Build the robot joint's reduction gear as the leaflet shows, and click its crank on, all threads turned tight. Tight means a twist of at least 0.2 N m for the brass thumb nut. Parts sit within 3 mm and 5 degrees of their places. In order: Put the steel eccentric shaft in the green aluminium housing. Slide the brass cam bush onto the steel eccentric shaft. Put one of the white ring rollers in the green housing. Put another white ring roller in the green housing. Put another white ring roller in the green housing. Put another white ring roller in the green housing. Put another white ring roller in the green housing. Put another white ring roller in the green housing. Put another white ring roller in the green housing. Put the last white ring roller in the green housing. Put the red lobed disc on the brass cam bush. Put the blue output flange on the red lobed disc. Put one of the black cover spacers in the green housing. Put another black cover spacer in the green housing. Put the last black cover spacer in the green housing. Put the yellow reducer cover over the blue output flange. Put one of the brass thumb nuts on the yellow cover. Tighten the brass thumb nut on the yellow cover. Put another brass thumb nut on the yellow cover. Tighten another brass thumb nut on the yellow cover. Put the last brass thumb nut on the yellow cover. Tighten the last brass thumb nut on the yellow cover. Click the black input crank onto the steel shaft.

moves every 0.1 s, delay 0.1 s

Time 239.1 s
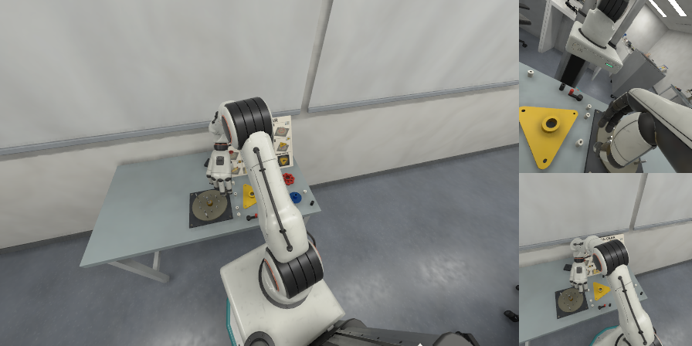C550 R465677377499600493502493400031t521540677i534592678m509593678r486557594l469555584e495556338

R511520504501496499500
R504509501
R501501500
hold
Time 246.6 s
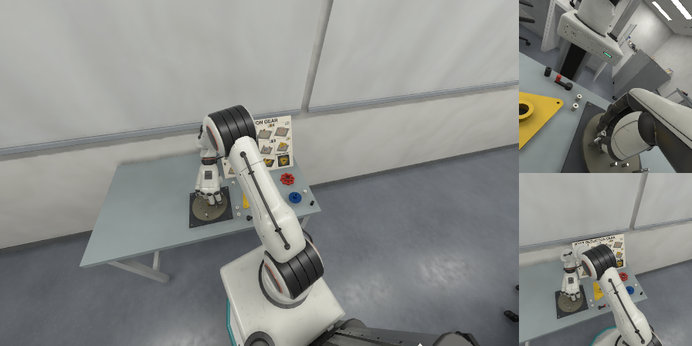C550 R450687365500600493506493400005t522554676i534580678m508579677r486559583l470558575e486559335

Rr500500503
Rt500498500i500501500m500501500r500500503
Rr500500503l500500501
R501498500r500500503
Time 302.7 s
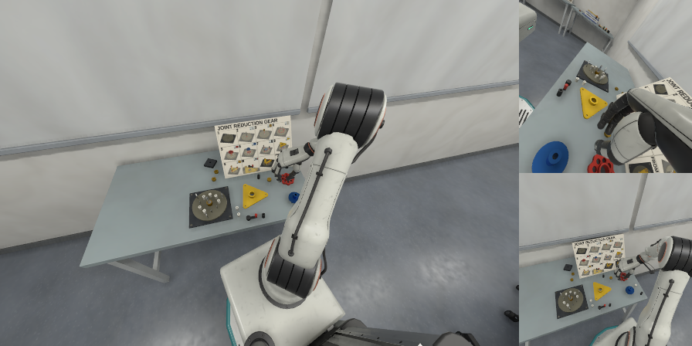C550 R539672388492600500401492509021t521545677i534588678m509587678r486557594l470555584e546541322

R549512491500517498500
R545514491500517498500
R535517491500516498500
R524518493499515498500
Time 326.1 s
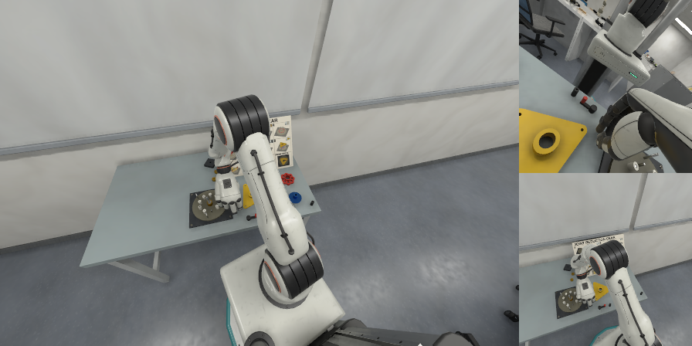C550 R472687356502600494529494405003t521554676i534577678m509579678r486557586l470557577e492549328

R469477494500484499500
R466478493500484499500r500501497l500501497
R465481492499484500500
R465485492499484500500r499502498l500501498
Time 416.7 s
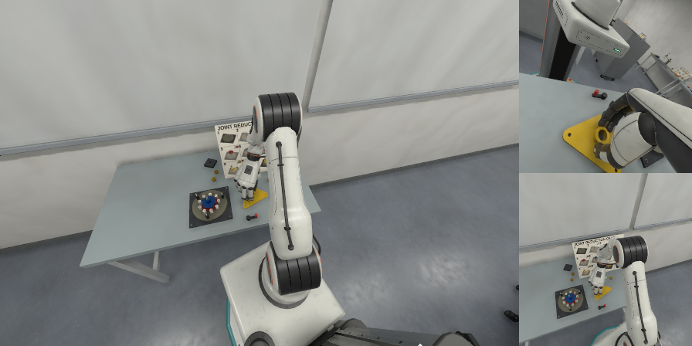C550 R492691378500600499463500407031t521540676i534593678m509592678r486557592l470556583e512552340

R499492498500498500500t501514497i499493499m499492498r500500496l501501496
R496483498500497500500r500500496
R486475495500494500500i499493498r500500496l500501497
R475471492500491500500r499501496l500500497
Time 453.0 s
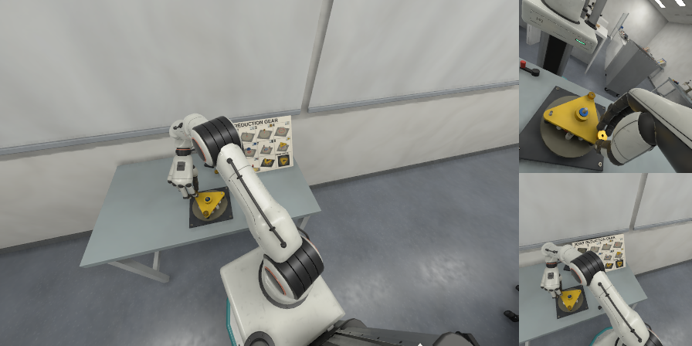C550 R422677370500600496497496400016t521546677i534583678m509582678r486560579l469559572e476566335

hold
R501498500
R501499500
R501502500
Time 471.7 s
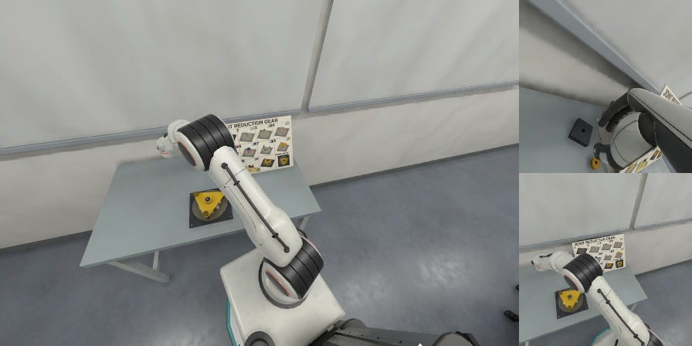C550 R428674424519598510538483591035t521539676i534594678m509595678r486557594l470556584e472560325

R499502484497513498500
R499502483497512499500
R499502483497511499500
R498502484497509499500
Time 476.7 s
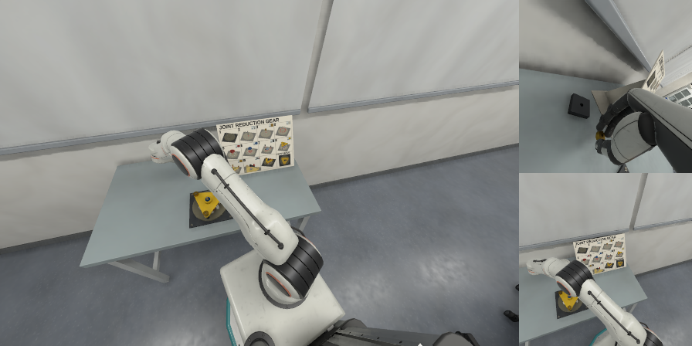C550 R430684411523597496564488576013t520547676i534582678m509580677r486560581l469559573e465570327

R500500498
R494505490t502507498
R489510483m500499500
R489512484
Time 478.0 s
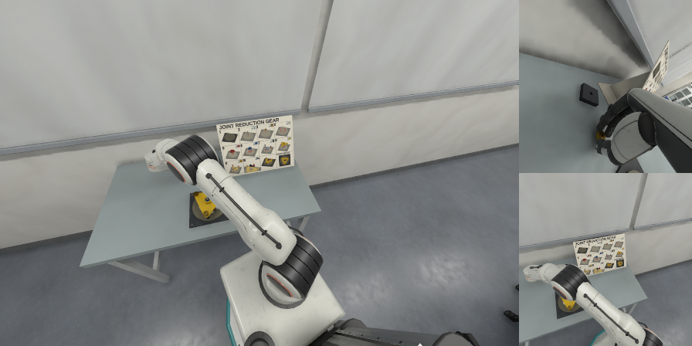C550 R425691405523597496564488576013t520547676i534582679m509580677r485561580l469559573e461573326

Rt502508498i499494498
R501500499t501502500i500498500
Rt500499500i500501500m500501500
Rt500498500i500501500m500501500
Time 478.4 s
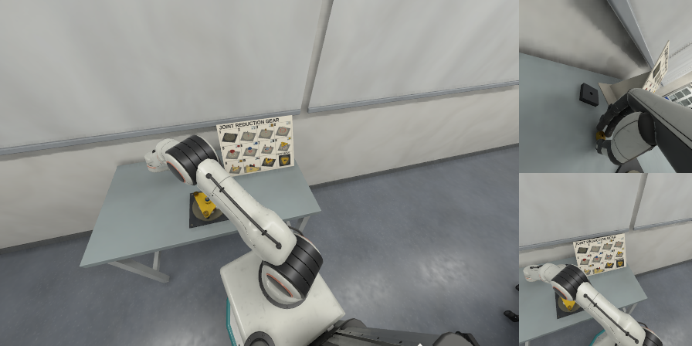C550 R425691405523597496564488576013t520547676i534583679m509581677r485561580l469559573e461573326

R502499499500500501500t500498500i500502500m500502500
R504499499502500506500t500497500i500502500m500503500
R506499499504500511500t501495500i499507500m500508501r500499502l500499502
R506499499505500513500t501491500i499512499m500513501r500498506l500499504
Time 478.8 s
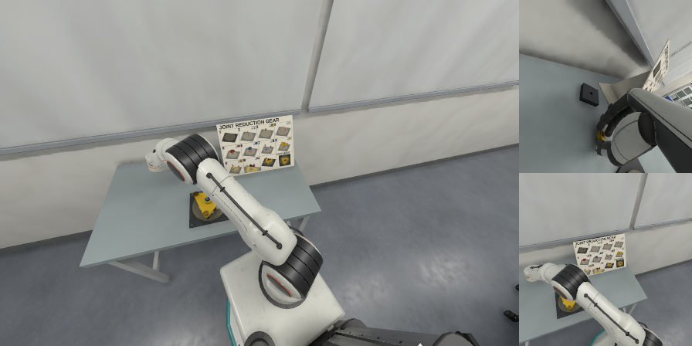C550 R426692405518598498564490576020t520544677i534586679m509584677r485561580l469559573e464568325

R505498498505501513500i500509499r500499504l500498504
R503498498502501508500t501497500r500498509l502496505
Ri500501500l501498505
R501499500500500500500r500499507
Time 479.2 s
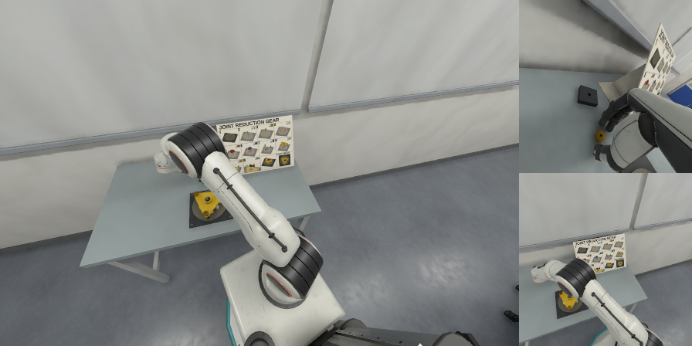C550 R426691405503600503566496575038t521536676i534596678m509595678r486558587l469556578e468562323

Rl501500502
Rl501500503
hold
R501502500l500500502
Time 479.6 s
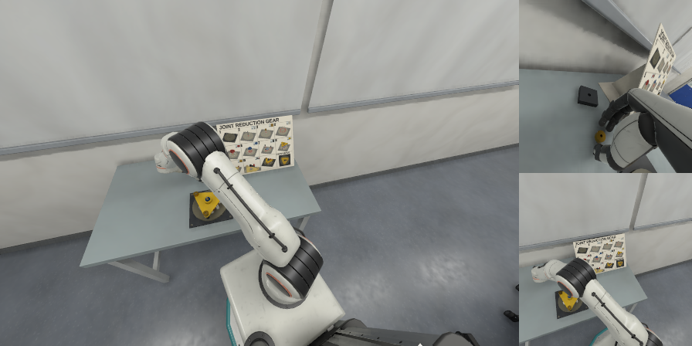C550 R426691405503600503566496575038t521537676i534596678m509596678r486557594l470555583e468562323

R500504499
R500503499
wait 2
R501500500t501503500i500495500m500495500
R501499500
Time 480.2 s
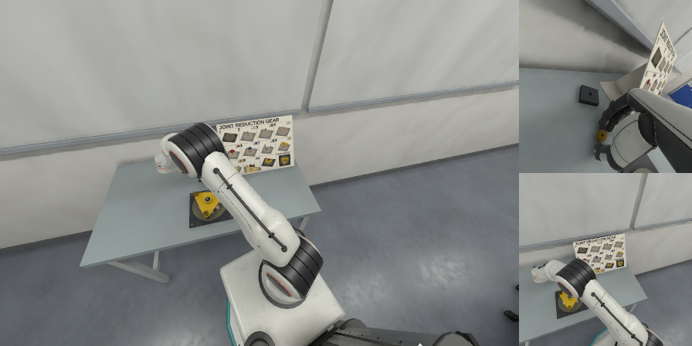C550 R426692405503600503566496575036t521538676i534596678m509595678r486557594l469555584e468563324

Rt501504500i500495500m500495500
Rt500503500i500495500m500495500
Rt500503500i500495500m500495500
Rt500503500i500494500m500495500
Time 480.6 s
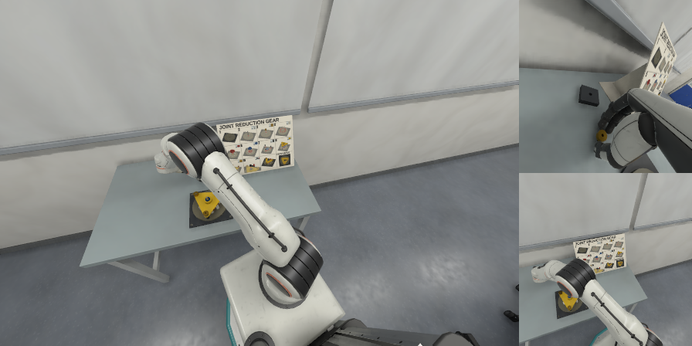C550 R426692405503600503566496575026t521542676i534590678m509589678r486557594l469555584e468563323

Rt500503500i500494500m500495500
Rt500504500i500494500m500495500
Rt500499501i500499500m500495500
Rt500502499i499498499m500499499
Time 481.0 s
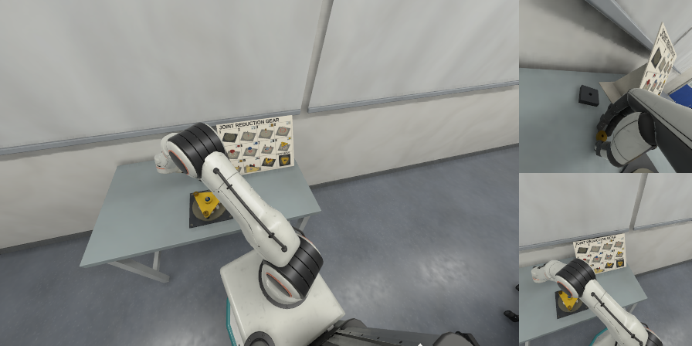C550 R426692405503600503566496575018t521544677i534583679m509582678r486557594l469555584e468563323

Rt500506498i499496498m500498498r500500498l501501499
Rt501510497i499495498m500498498r500500496l501501496
Rm500497499r500500496
R502497499500499500500r500500496l501501496
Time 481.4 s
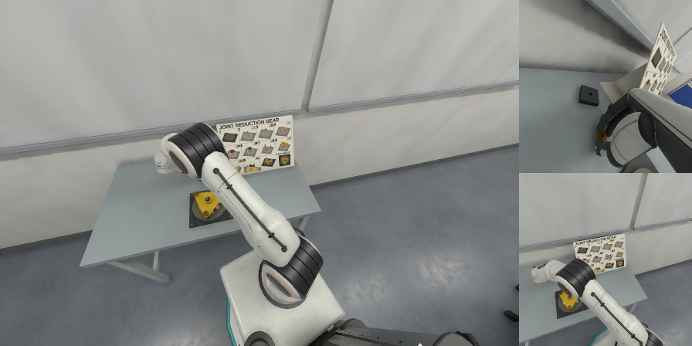C550 R426692405503600503566496575017t521544676i534582678m509582677r486557592l470556582e468563323

R503491497i499495499r500500496l501501497
R506484494500498500500r500501496l501501497
R513480485500497500500m500496498r500501496l500501497
R521479476500496500500t500509498r500501496l500501497
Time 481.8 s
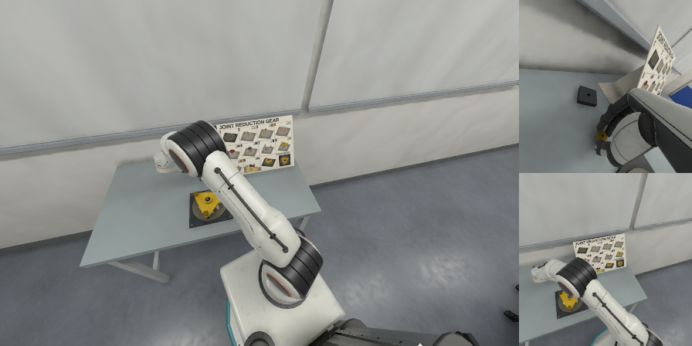C550 R428688403503600503564496577016t522545676i534582678m509582678r486558586l470557577e471557320

R526480470500496500500r500501496l500501497
R529480467500496500500r500501496l500501497
R529482466500497500500
R530483465499497500500r499502498
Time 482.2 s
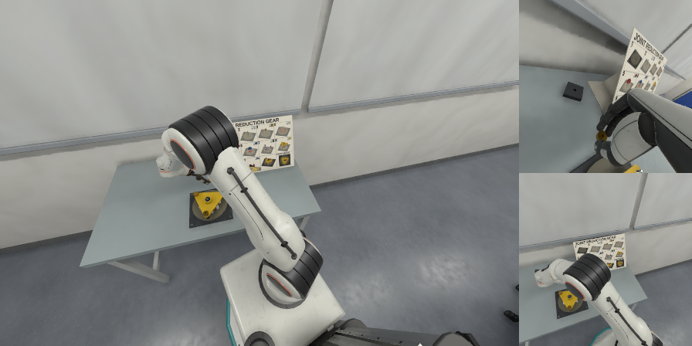C550 R437681392503600504559495580016t522545676i534582678m509582678r486559581l469559574e479546313

R529485466499496499500
R528488468499496499500
R523493473499496499500
R519498479499497499500
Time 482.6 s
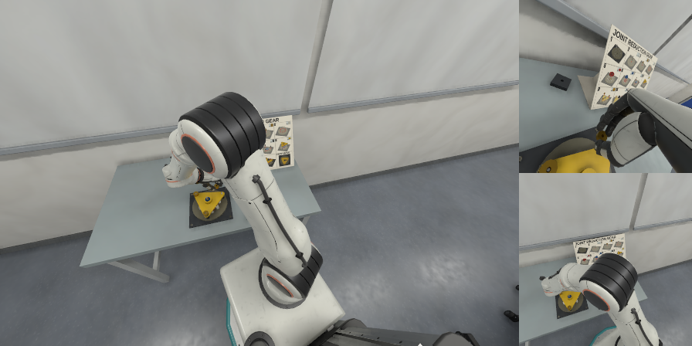C550 R449674377502600504554495584016t522545676i534582678m509582678r486560580l469559573e491536302

R511500488
hold
R500499500499500500500
hold
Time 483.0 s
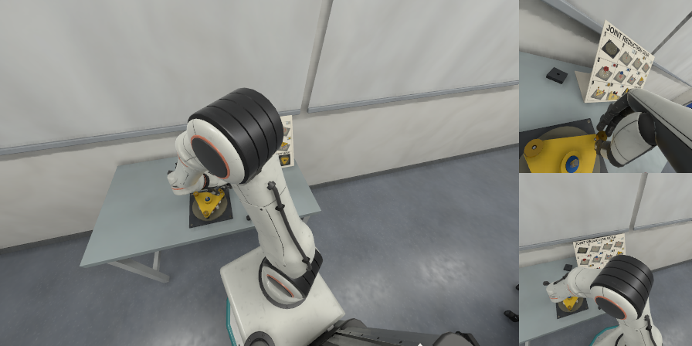C550 R454674372503600504552495585016t522545676i534582678m509582678r486560580l469559573e495533298

R501499500
R501500500
R501502501500499500500
R501504501
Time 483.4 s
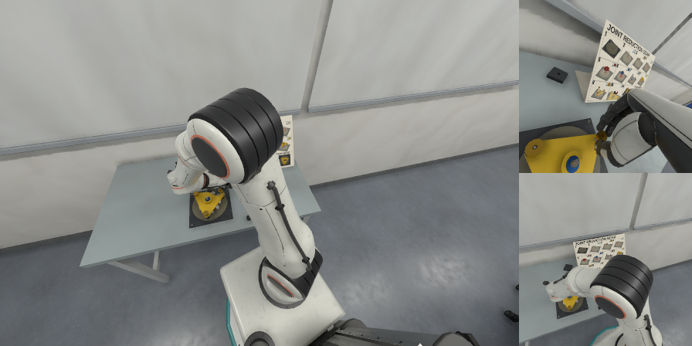C550 R454674372503600503551496586016t522545676i534582678m509582678r486560580l469559573e495533298

R502505501
R501506500
hold
R501501499501500500500
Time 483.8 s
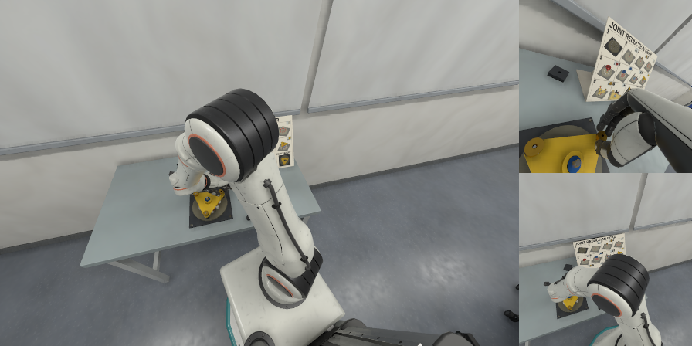C550 R454677372503600503551496586016t522545676i534582678m509582678r486560580l469559573e493534299

hold
R501499500
R501499500
R501502500
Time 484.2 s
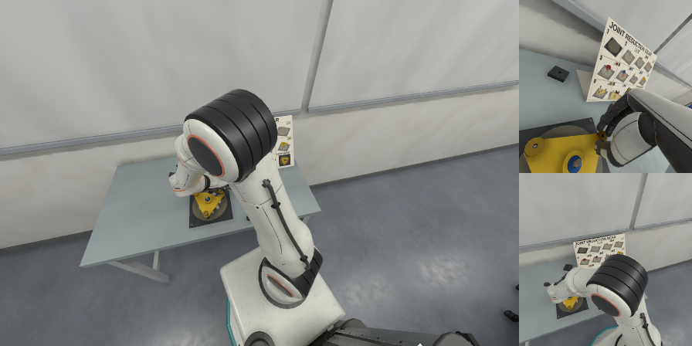C550 R454677372503600504551495586016t522545676i534582678m509582678r486560580l469559573e493534300

R501505500
R501504500
hold
hold
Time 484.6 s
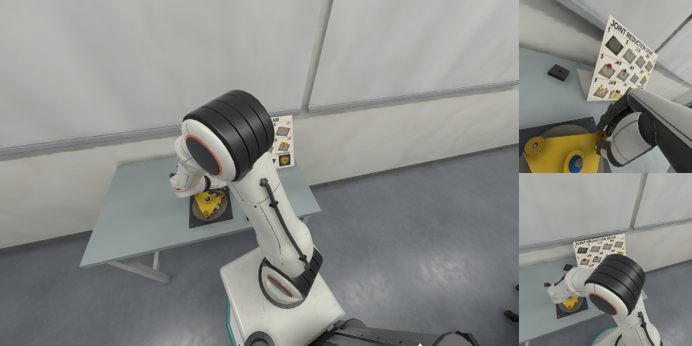C550 R454678372503600504551495586017t522544676i534583679m509582678r486560580l469559573e492535300

Rt500504499i500497499m500498499
Rt500499500i500499500m500499500
Ri500501500m500501500
Rt500498500i499502500m500502500
Rt500498500i500503500m500503500
Rt500497500i500503500m500503500
Rt500492500i500512499m500511500r500500504l500499502
Rm500511500r500498505l501497508
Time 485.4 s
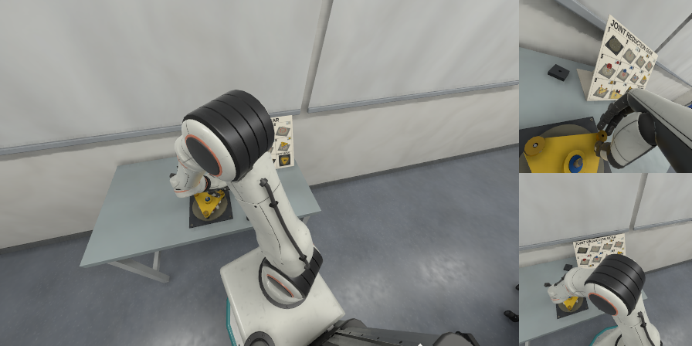C550 R454678372503600504551495586024t521541676i534587679m509586678r486560580l469559573e492535300

Rt500497500r501496506l500499506
Ri500502500r500498507l500499503
R501500507499500501500r500500506l500500502
R500500520497500502500r500501505l501500502
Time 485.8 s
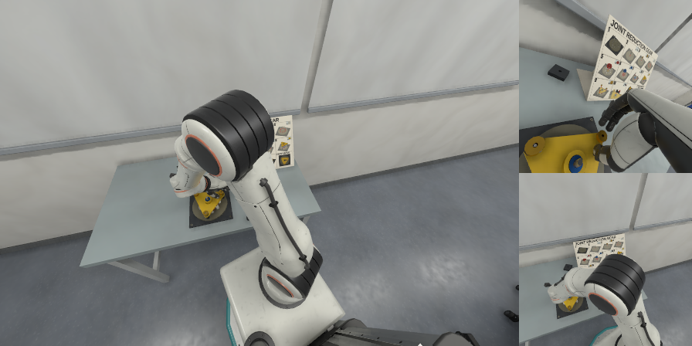C550 R454678372503600504551495586039t521536676i534597678m509596678r486557589l469557579e492535301

R503500527496500502500r500500503l501500502
R508500525r500500503l501500502
R515500515t499507499l500500502
R521499506t497509499r500500501l500500502
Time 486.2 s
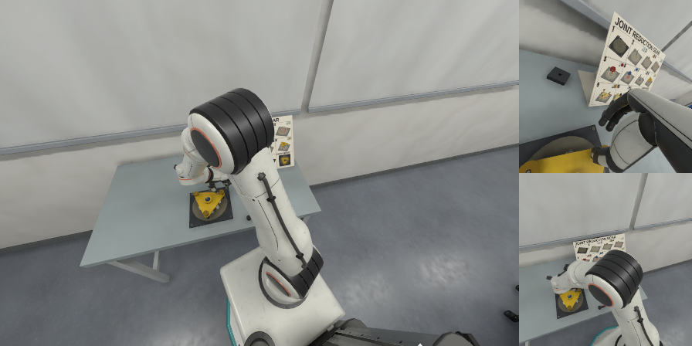C550 R455679382500600499551501586044t525531677i534597678m509596678r486557593l470557582e493536306

R522499495t494508499l500499502
R519500485
R510500480t493498500l501499501
R498500479t495495501
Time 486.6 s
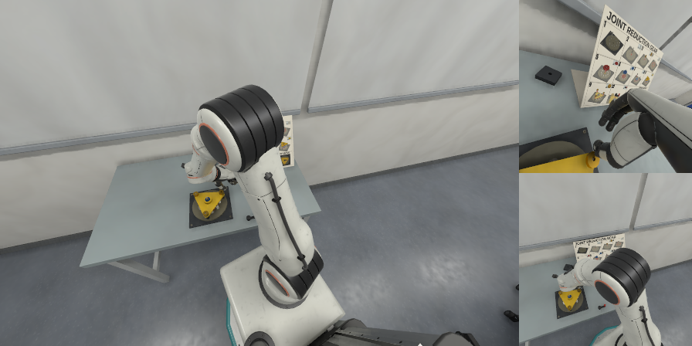C550 R462678380500600500552500586031t522544675i534597678m509596678r486557594l469556584e497534303

R488500483t497493501
R482500492t500493501
R481500502t503493501
R483499512t507495501
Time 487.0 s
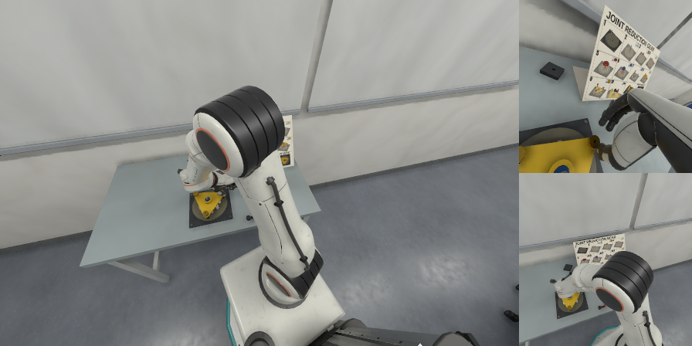C550 R459679375501600500552499586036t513539676i534597678m509596678r486557594l470555585e495534302

R492499519t510501501
R503499521t510507500
R514500516t506511499
R521499507t501512499
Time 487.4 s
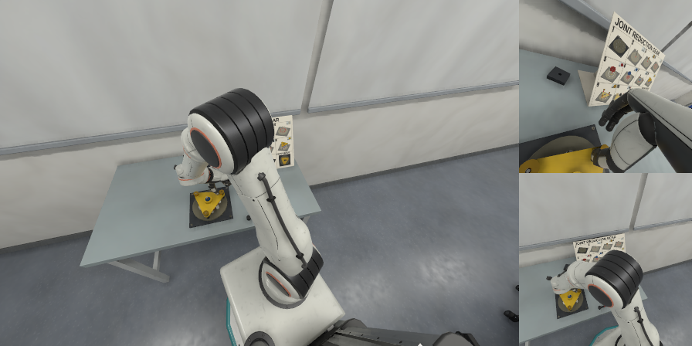C550 R455679382501600499551500586046t525529678i534597678m509596678r486557594l470555585e493536306

R522499496t497510499
R518500486t494505499
R509500480t493500500
R499500478t494496500
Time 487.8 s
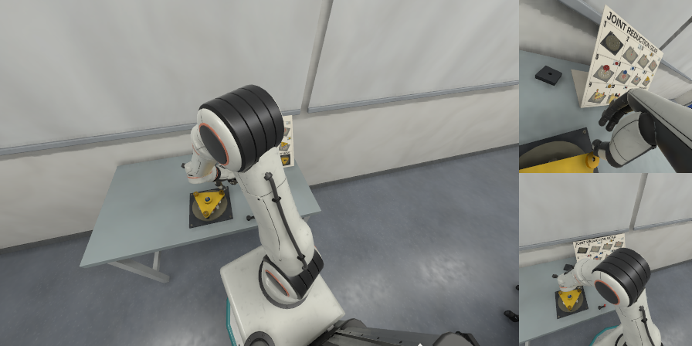C550 R462679381500600500552500586031t526544676i534597678m509596678r486557594l470555585e496534304

R489500483t495492501
R481500491t498489502
R480500502t502488503
R482500513t508490502
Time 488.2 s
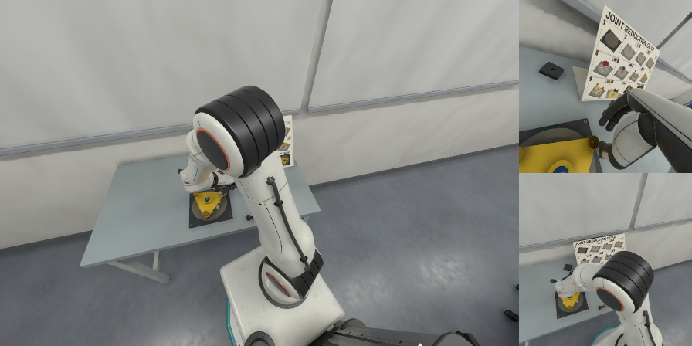C550 R458679375501600500551499586036t512539676i534597678m509596678r486557594l470555585e494534302

R491500519t511497501
R503499520t510505500
R513499515t506509499
R520499507t502512499
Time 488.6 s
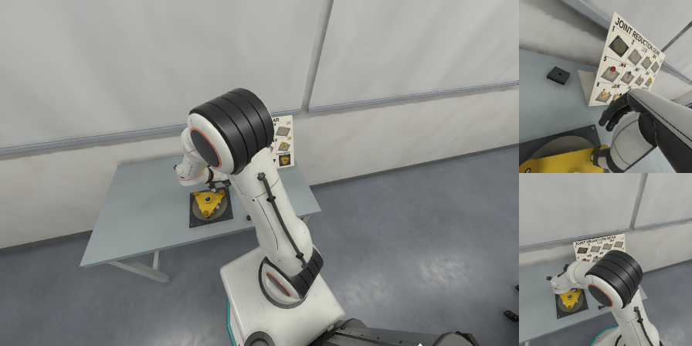C550 R455679381501600499551500586049t524526678i534597678m509596678r486557594l470555585e493536305

R522499496t497511499
R519500486t493509499
R511500480t490503499
R499500478t490497500
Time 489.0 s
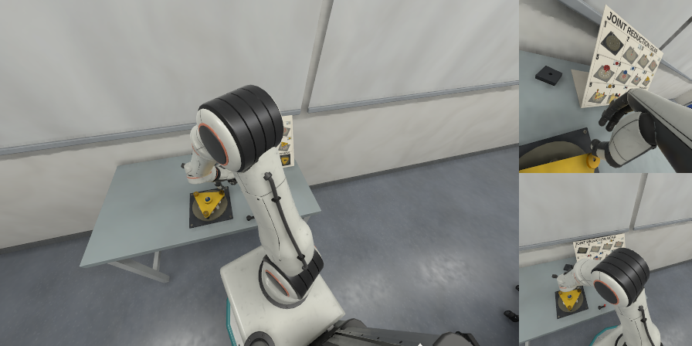C550 R462679381500600500552500585032t529544676i534597678m509596678r486557594l470555585e496534304

R489500483t492492501
R482500491t495488502
R479500502t500486503
R480500512t506488503
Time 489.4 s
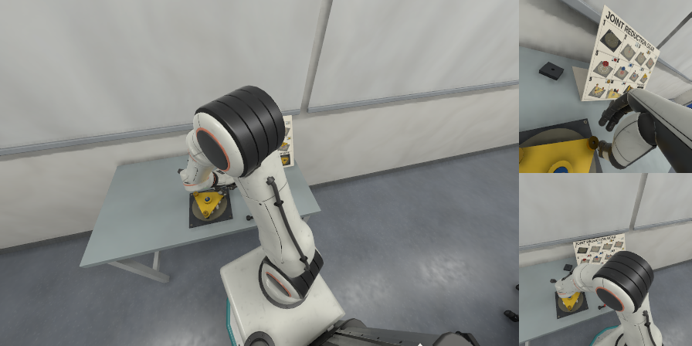C550 R459679375501600500552499586031t513544674i534597678m509596678r486557594l470555585e495534302

R489500519t512495502
R502499522t512503500
R515499517t507508499
R523499508t503510499
